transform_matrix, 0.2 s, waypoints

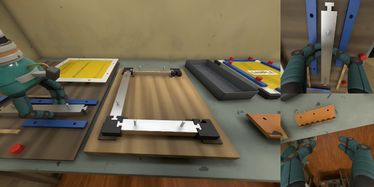R 333 -432 200, -1 0 -100, 1 -100 0, 59, tips 0 -39 146, 12 38 147, -12 38 147. L 315 305 29, 4 1 -100, -98 -21 -4, 24, tips 0 20 145, 12 -21 146, -12 -21 146. Base. Head 12 41. Camera 191 17 246, 74 15 -66, 20 -98 0
right matrix: 1.000 0.006 -0.005 0.333 0.006 -1.000 0.001 -0.432 -0.005 -0.002 -1.000 0.200; gripper: 0.059; thumb: 0.000 -0.039 0.146; index: 0.012 0.038 0.147; middle: -0.012 0.038 0.147
left matrix: 0.211 -0.977 0.039 0.315 -0.978 -0.211 0.006 0.305 0.002 -0.040 -0.999 0.029; gripper: 0.024; thumb: 0.000 0.020 0.145; index: 0.012 -0.021 0.146; middle: -0.012 -0.021 0.146
base: 0.000 0.000 0.000
head: 0.201 0.722

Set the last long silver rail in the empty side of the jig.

right gripper: 0.060; thumb: 0.000 -0.040 0.146
left matrix: 0.211 -0.977 0.040 0.315 -0.978 -0.211 0.006 0.305 0.002 -0.040 -0.999 0.030; gripper: 0.009; thumb: 0.000 -0.008 0.130; index: 0.012 0.001 0.137; middle: -0.012 0.002 0.137
head: 0.201 0.721
